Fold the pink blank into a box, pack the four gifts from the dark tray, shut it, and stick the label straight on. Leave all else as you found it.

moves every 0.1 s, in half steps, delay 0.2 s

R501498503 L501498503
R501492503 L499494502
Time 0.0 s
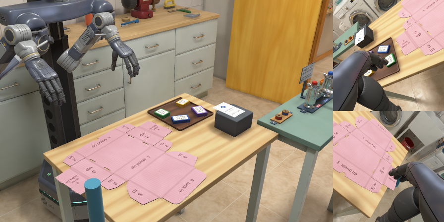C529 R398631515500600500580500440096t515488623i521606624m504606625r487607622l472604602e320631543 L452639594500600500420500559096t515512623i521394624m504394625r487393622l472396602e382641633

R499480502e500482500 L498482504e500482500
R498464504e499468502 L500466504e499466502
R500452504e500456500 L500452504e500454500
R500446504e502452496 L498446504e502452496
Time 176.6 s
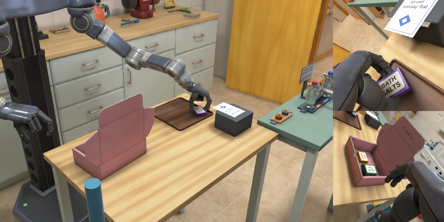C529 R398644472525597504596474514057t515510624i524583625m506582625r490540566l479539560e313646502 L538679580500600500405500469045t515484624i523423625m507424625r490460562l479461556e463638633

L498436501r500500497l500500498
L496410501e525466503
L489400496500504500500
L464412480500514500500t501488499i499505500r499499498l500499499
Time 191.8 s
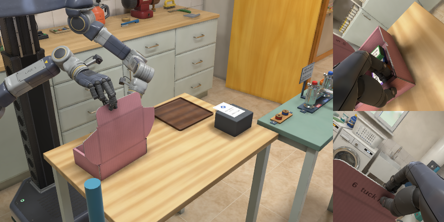C529 R457622478544581460560441446000t516537624i523552626m507551625r490543556l478542551e352628488 L460671521507598482566509574004t515465624i524446626m506446625r491459557l479460552e463637622

R490512507475500471500e460550531 Lr500499499l500499499
R496522501475500471500e463550536
R501536496478500474500
R504548493483500483500t502519493i497486494m498491495
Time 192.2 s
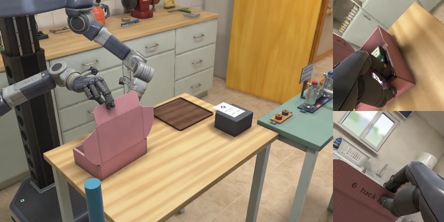C529 R455623481559561447545421459001t516537624i524554627m507551625r490543556l478542551e343640494 L460671521507598482566509574004t515465624i524446626m506446625r490458556l478459551e463638622

R504558493489500489500
R503560494490500490500t501514495m498488494
R503560494492500491500
R503558494492500489500t501516493i497489495e493514515
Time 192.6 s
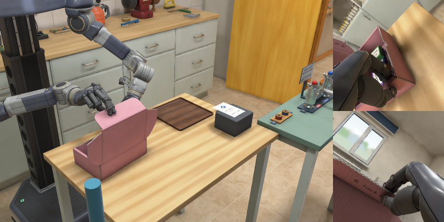C529 R456630480566545441534411470000t516540623i524553626m507553625r490543556l478542551e338648501 L460671521507598482566509574004t515465624i524446626m506446625r490458556l478458551e463638621

R501564496489500486500t500518493i497489496m498489495e497508511
R501560499490500490500
hold
R501530499504500504500
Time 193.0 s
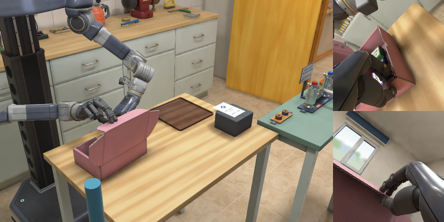C529 R456638479571530436523405480005t517538624i526558627m508560628r490543556l478542551e336651505 L460671521507598482566509574004t515465624i524446626m506446625r490458556l478458551e463638621

hold
hold
R500512500510500510500t500515494i495484495m498483493
R499500501514500514500t500507498i498493498m499493497
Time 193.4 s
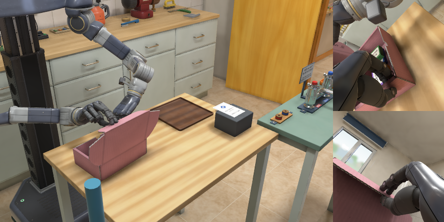C529 R456639479572527435520404482007t517539624i526559628m508562629r490543556l478542551e336651506 L460671521507598482566509574004t515465624i524446626m506446625r490458556l478458551e463638621

R499492501513500516500t500499500i500501500m500501500
R497486503511498514500t500498500i500502500m500503500
R494476506513498513500t500496500i500503500m500504500
R491468508513500513500t500495500i500504499m500505500
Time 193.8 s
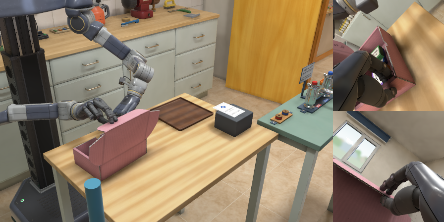C529 R456637480569535437526406477008t517538624i526561628m508561628r490543556l478542551e335652506 L460671521507598482566509574004t515465624i524446626m506446625r490458556l478458551e463638622

R489462511511500514500t500489500i499511498m499507498r500498504l500499503
R484458513511500514500t499482500i498519497m499512497
R473456524510500510500i498513498m499511498r500498507l501498506
R464458532507500507500t499491500i499505499m499506499r500500504l500499503
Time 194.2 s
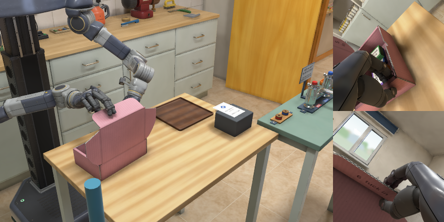C529 R454630481566548441536412468024t516530624i526569627m508569627r490542558l478541552e335652506 L460671521507598482566509574004t515466624i524446626m506446625r490458556l478458551e463638622

R460460536507500507500i499498500r500500504l500500503e500492489
R457460531507500507500l500500502e499488484
R452466508517492509500r500500502
R445474484527482510500r500500502
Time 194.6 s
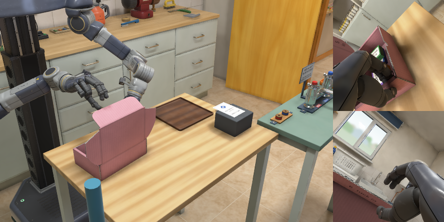C529 R446621488563555445541416463044t515517624i524577625m507577625r490541563l478540557e335650503 L460671521507598482566509574004t515466624i524446626m506446625r490458556l478458551e463638622

R442484467532476510500l501500501
R444490457537474509500r500499501e417450458
R448494453537474509500e411436455
R452498454535474507500l500499501e413428462
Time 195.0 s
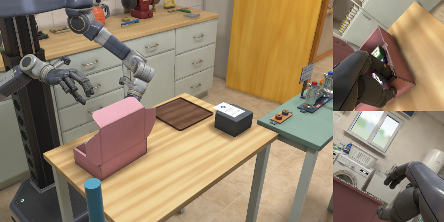C529 R435617485564569466553428454044t515517624i523576625m506577625r490541566l478540558e326645498 L460671521507598482566509574004t515466624i524446625m506446625r490458556l478458551e463638622

R459502453537476509500e423424470
R472512443544478510500
R492522429547484510500
R518534421545492509500
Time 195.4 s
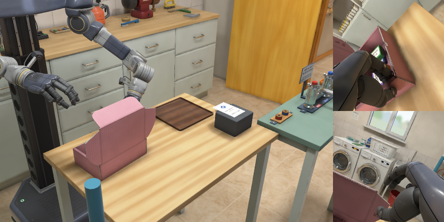C529 R425618474562578498566446448044t515517624i523576625m506577625r490540566l478539559e307630490 L460671521507598482566509574004t515466624i524446625m506446625r490458556l478458551e463638622

R538544421545496509500
R545552420544498510500
R540546430535500510500e571484475
R522524462520502506500
